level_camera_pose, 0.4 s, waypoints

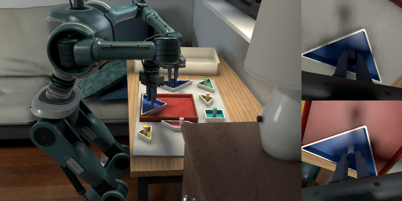R 8 635 1393, 1 100 0, 64 -1 -77, 17. L 111 648 1637, 0 100 0, -98 0 -21, 17. Base. Camera 695, 0 42 91, 100 -1 0
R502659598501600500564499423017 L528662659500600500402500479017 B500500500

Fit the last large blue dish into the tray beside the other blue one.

R502658598501600500564499423041 L528662659500600500402500479000
